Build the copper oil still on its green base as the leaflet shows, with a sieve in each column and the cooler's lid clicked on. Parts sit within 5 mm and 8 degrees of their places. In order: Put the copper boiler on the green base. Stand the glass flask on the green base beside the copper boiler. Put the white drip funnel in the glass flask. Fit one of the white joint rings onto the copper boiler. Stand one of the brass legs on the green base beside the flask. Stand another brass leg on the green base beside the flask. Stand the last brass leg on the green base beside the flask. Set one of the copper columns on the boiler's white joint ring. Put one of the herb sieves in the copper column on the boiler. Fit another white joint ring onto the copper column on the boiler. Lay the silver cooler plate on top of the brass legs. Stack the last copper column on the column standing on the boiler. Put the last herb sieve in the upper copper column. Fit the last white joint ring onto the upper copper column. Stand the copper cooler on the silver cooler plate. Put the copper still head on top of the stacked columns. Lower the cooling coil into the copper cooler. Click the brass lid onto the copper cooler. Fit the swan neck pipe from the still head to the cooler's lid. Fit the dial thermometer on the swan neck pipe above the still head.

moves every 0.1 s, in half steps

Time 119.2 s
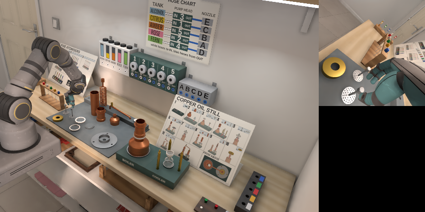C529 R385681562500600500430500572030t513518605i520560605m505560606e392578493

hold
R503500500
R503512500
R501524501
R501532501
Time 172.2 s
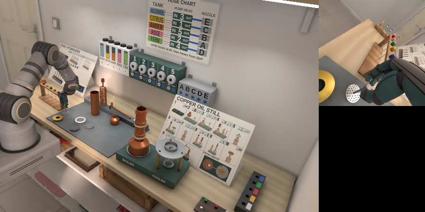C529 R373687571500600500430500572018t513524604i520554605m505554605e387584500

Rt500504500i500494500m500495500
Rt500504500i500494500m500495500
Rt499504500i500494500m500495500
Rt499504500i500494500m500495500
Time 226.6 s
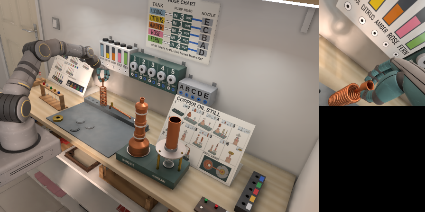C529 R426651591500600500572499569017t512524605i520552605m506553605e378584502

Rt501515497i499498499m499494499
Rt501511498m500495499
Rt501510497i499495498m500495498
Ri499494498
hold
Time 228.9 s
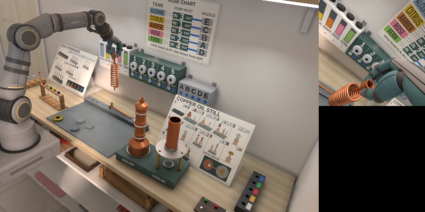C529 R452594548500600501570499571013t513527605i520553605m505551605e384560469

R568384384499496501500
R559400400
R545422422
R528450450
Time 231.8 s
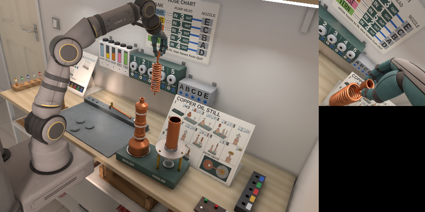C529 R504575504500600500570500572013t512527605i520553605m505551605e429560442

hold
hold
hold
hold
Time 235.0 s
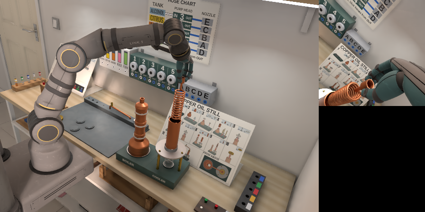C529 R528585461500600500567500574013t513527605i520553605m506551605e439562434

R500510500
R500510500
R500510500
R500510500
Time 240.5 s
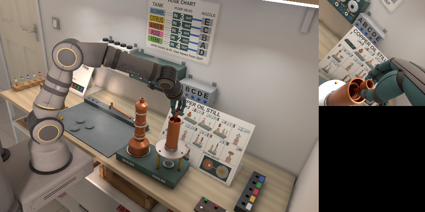C529 R527622462500600500567500574016t513525605i520555605m506552605e436560434

Rt500498500i500503500m500503500
Rt500492499i500507500m500507500
R502500501m500507500
Rt500495499i500504500
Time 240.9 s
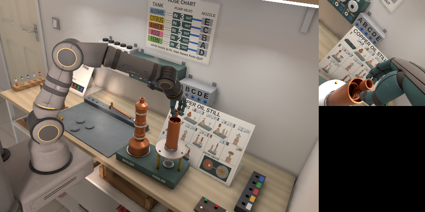C529 R527622462500600500567500574028t513519605i520560605m506558605e436560434

Rt500498500
Ri500499500m500501500
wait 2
R494480513500496500500t500496500i500504500m500505500
R485460532500492500500t500490500i500510500m500510500
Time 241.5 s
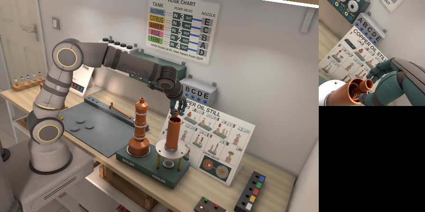C529 R527622463500600500567500575032t512517605i520561605m506562605e436560434

R465454570500482500500t500485500i500515500m500515500
R445462606500474500500t500483500i500517500m500517500
R424480636500466500500
R411496651500462500500
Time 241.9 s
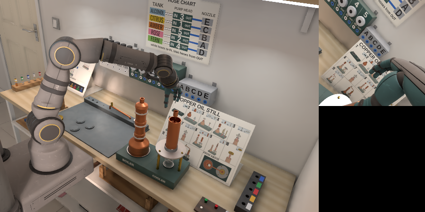C529 R520616476500600500557500582068t512499605i520580605m506580605e432559435

R400510654500460500500
R393520653500460500500
R384526648500460500500
R379532644502458501500
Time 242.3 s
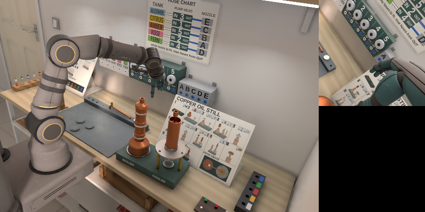C529 R504618501500600500538500592072t512497605i520581605m506582605e429559437

R373540636502458501500
R370546628502460501500
R365552618500460500500
R359560610500460500500
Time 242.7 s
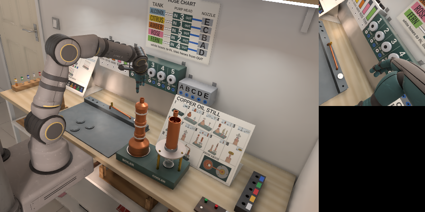C529 R486624519500600500519500598072t512497605i520581605m506582605e428560442

R355568602500460500500
R353574592502462501500
R351580582502462501500
R351586574502464501500
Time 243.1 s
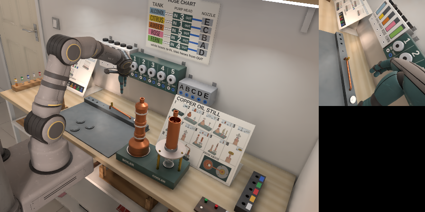C529 R460636537500600500495500600072t512497605i520581605m506582605e427562448

R350590565500464500500
R349596557500464500500
R347598547500464500500
R347600539502464501500e489536562
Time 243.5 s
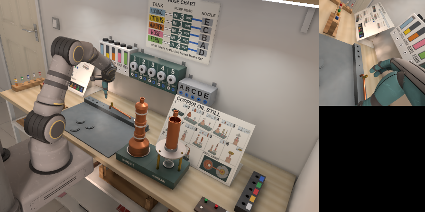C529 R437651547500600499476501597072t512497605i520581605m506582605e426566457

R345602532502466501500e487542563
R344602526502466501500
R343600522500466500500
R341596515500464500500
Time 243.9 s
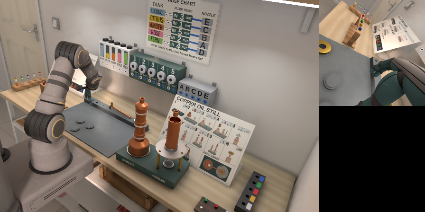C529 R412667552500600499458501591072t512497605i520581605m506582605e424573467

R336590508502464501500
R333584503502464501500
R335576497502464501500
R344572494502466501500
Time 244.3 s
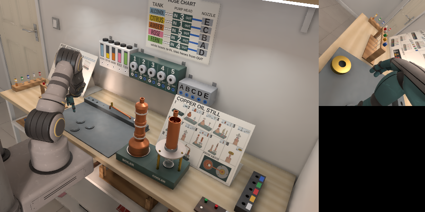C529 R389680553500600499443501582072t512497605i520581605m506582605e418583477

R375570491502472501500
R414564492502480501500
R454546495
hold
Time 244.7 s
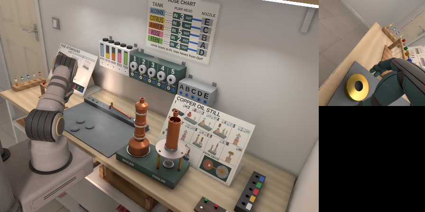C529 R369692552500600499431500572072t512497605i520581605m506582605e413592483

hold
hold
hold
hold
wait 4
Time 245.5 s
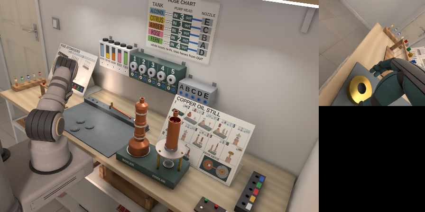C529 R368693552500600500430500572072t512497605i520581605m506582605e413593483

R500520500
R497540500501500498500
R497540500
hold
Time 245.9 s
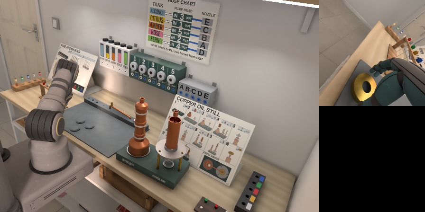C529 R367698552500600500430500572072t512497605i520581605m506582605e413596485

hold
hold
hold
Rt500502500i500497500m500497500
Rt500505500i500495500m500495500
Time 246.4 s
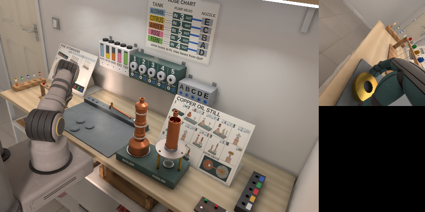C529 R367699552500600500430500572070t512498605i520580605m506580605e413597485

Ri500495500m500495500
Rt500504500i500495500m500495500
Rt500504500i500495500m500495500
Rt500504500i500495500m500495500
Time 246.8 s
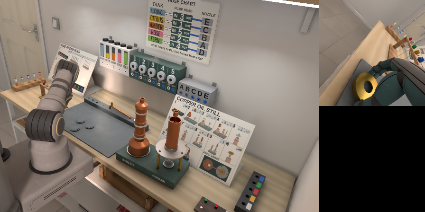C529 R367699552500600500430500572058t512503605i520574605m506574605e413597485

Rt500504500i500495500m500495500
Rt500501500i500499500m500495500
Rt500504500i499498500m500498500
Rt501512500i499495500m500496500
Rt501520499i499491500m499493499
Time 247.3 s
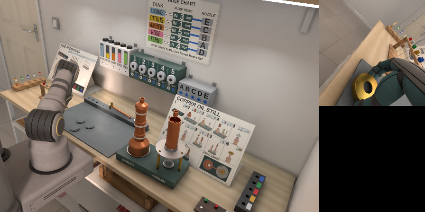C529 R367699552500600500430500572055t513504605i520572605m506572605e413597485

Rt501520499i499491500m499492499
Rt501520498i499489499m500490498
hold
hold
R503472500
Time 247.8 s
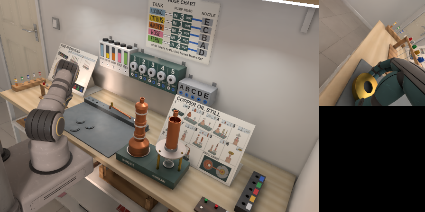C529 R367699552500600500430500572053t513506605i520571605m505571605e413597485

R506448500
R526428501500506500500
R553424504500512500500
R594424505500522500500
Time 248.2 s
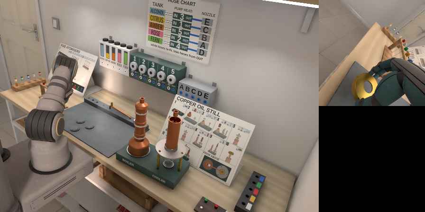C529 R369692552500600501431500573053t513506605i520571605m506571605e413590482

R629428507499530502500e540438460
R652428502499534502500
R662426500500536500500
R664420495500536500500
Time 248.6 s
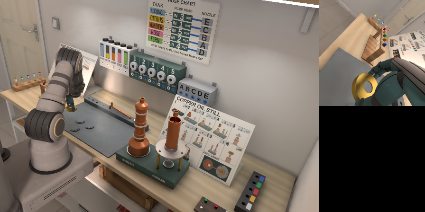C529 R392679553500600500445500584053t513506605i520571605m506571605e421580475

R661414489498536499500
R659410482498536499500
R656406477498536499500t500520498
R653404471500536500500
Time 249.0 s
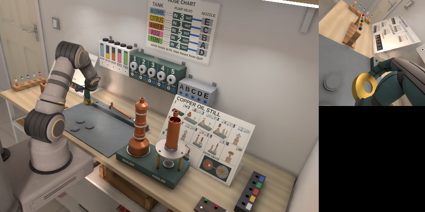C529 R417665551501600500463500593053t513506605i520571605m506571605e425571465

R652402466500536500500
R650404459500536500500
R650406453499536502500
R649408445499536502500
